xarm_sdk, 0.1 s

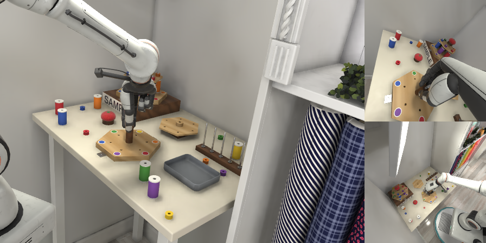R 528 -115 84, -1 0 -100, 87 48 -1, 12, tips 21 48 176, 33 77 178, 8 84 178, -14 59 80, -31 59 73. Camera -413 -619 587, 86 30 -41, 37 -92 12
arm.set_servo_cartesian([528.0, -114.9, 83.8, -179.7, -0.2, 119.0])
arm.set_gripper_position(74)
arm.move_thumb(20.8, 47.6, 176.0)
arm.move_index(33.4, 77.5, 177.8)
arm.move_middle(8.1, 84.1, 177.8)
arm.move_ring(-14.1, 59.3, 80.1)
arm.move_little(-30.8, 59.2, 72.7)

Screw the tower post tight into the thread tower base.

arm.set_servo_cartesian([527.6, -114.8, 83.2, -179.9, 0.7, 104.7])
arm.set_gripper_position(0)
arm.move_thumb(24.2, 74.3, 166.7)
arm.move_index(30.6, 65.4, 173.2)
arm.move_middle(7.7, 69.8, 171.7)
arm.move_ring(-14.2, 60.1, 79.7)
arm.move_little(-30.7, 59.1, 72.0)
